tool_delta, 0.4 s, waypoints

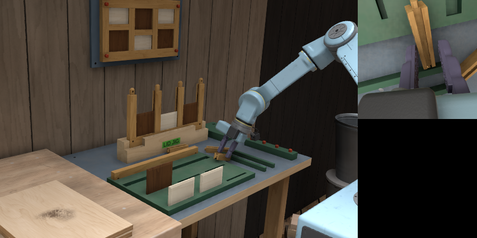R 185 491 1312, -39 92 -7, -70 -24 67, 24. Base. Camera 511, 1 28 96, 100 -5 0

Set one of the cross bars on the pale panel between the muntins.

R500501502500500500500 B500500500
